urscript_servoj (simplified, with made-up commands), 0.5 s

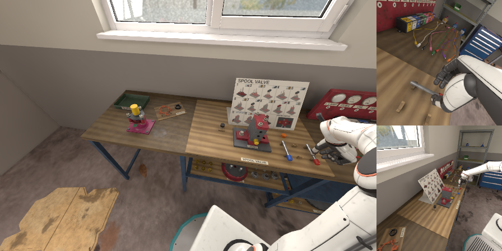R joints 9 25 98 -57 43 81, 720 -181 74, 16 7 -99, 42 -91 1, 28, tips 21 42 176, 34 91 178, 9 92 178, -14 57 94, -31 55 84. Torso joints 470. Base. Camera 7 202 687, 56 40 -73, 58 -82 0
servoj([0.1556, 0.4321, 1.7077, -0.9940, 0.7452, 1.4174])
rq_move(202)
set_thumb([0.021, 0.042, 0.176])
set_index([0.034, 0.091, 0.178])
set_middle([0.009, 0.092, 0.178])
set_ring([-0.014, 0.057, 0.094])
set_little([-0.031, 0.055, 0.084])
set_torso([0.470])
set_base([0.000, 0.000, 0.0000])

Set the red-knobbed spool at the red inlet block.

servoj([0.1326, 0.5104, 1.6553, -1.0255, 0.7502, 1.4736])
rq_move(201)
set_little([-0.030, 0.056, 0.084])
set_base([0.000, 0.000, 0.0001])
